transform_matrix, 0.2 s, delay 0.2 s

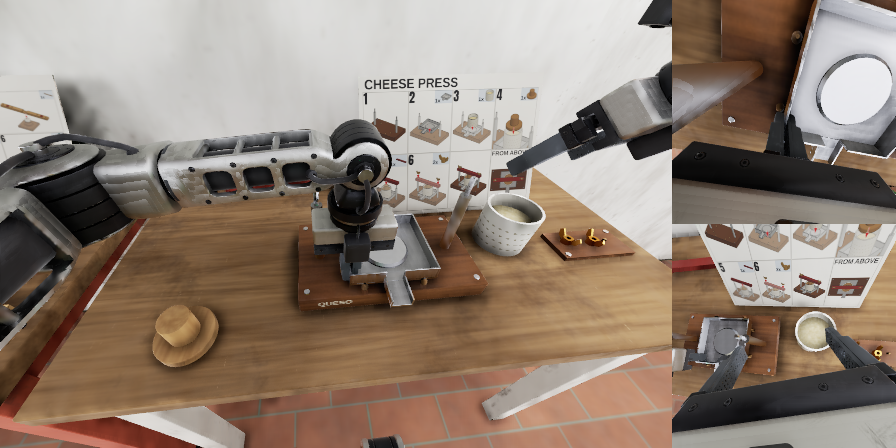R 410 -337 225, 55 16 -82, 27 -96 0, 110. L 370 -55 54, 0 1 -100, 1 -100 -1, 3. Base. Head -6 43. Camera 123 -8 391, 73 -7 -68, -10 -100 0
right matrix: 0.788 0.270 0.554 0.410 0.221 -0.963 0.156 -0.337 0.575 -0.001 -0.818 0.225; gripper: 0.110
left matrix: 1.000 0.005 -0.003 0.370 0.005 -1.000 0.010 -0.055 -0.003 -0.010 -1.000 0.054; gripper: 0.003
base: 0.000 0.000 0.000
head: -0.098 0.743

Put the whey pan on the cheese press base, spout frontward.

right matrix: 0.787 0.271 0.554 0.410 0.221 -0.963 0.157 -0.337 0.576 -0.001 -0.818 0.225
left matrix: 1.000 0.001 -0.002 0.369 0.001 -1.000 0.001 -0.055 -0.002 -0.001 -1.000 0.051; gripper: 0.020
